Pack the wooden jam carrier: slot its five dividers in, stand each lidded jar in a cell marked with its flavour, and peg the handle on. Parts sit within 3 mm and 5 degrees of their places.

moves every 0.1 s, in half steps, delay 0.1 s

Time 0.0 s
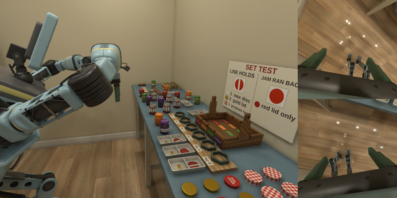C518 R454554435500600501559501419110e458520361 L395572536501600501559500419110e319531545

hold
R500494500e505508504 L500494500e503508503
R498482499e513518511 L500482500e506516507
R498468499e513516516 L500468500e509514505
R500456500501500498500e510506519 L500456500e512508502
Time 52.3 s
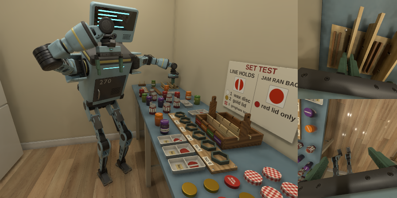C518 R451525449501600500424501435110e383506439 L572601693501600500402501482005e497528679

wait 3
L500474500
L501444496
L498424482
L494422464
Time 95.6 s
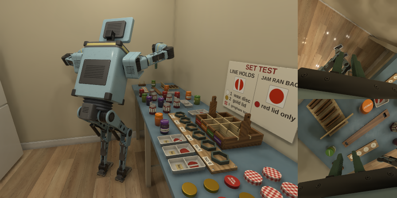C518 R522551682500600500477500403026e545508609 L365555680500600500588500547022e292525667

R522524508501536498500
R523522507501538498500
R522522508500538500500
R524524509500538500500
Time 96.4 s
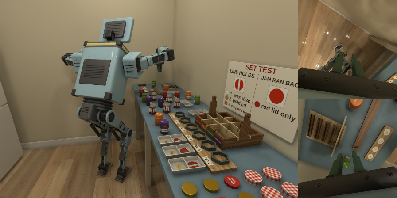C518 R532562685500600500429500430026e545512610 L365555680500600500588500547022e292525667

R522522508501538498500
R522524508500536500500
R524522509502536501500
R522524508500538500500
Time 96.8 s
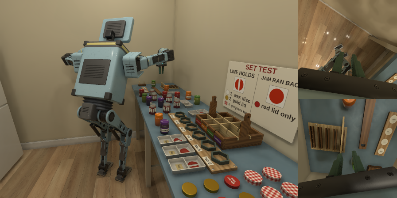C518 R537567687500600500412500453026e545514610 L365555680500600500588500547022e292524667

R522526508500536500500
R519532507501532498500
R516540504501526498500
R509546504500514500500
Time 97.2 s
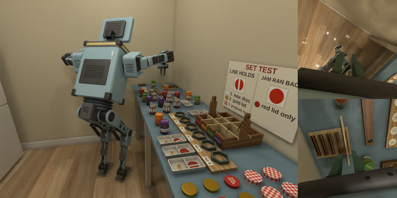C518 R542573688500600500403500477026e545516612 L365555680500600500588500547022e292524667

R504546501500506500500
R500530500
hold
hold
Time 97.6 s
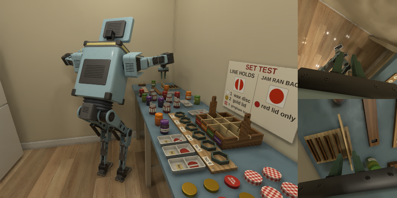C518 R543581689500600500402500482026e545520612 L365555680500600500588500547022e292524667

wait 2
R500518500
R503538499502500501500
R503554499
R503560499502500501500
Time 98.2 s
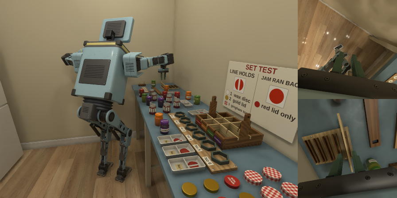C518 R543585689500600500402500482026e546522612 L365555680500600500588500547022e292524667

R501554498502500501500
R501544498
R500534500
R499528502
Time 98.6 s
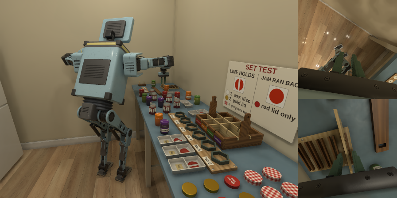C518 R543596688500600501402500482026e546527612 L365555680500600500588500547022e292524667

R500518500
R500506500
hold
hold
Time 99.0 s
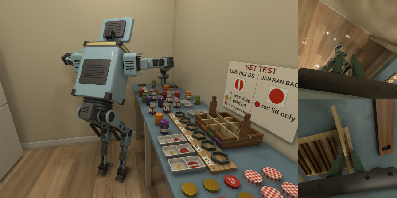C518 R543600689500600501402500482026e546529613 L365555680500600500588500547022e292524667

R500500500500500500474
hold
hold
hold
hold
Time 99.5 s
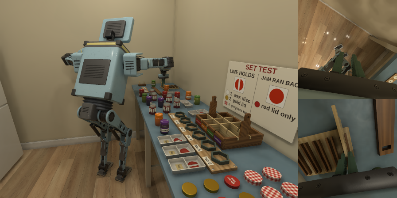C518 R543600689500600501402500482005e545529613 L365555680500600500588500547022e292524667

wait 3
R500472500
R501444498
R502420484
R503416463
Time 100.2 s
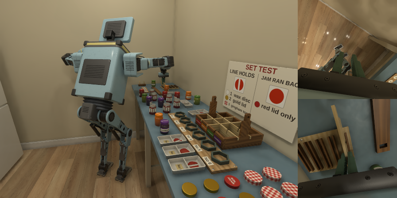C518 R543594689500600502402500482005e546527612 L365555680500600500588500547022e292524667

R508430433
R512454406
R513468392
R512474395e528492397 Le499500502
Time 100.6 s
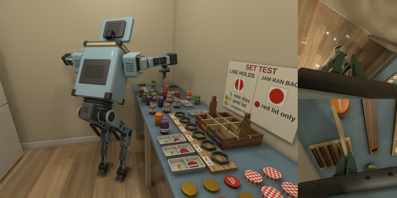C518 R545580675500600502402501482005e552521598 L365555680500600500588500547022e292524667

R510480416
R507486441
R503492469
hold
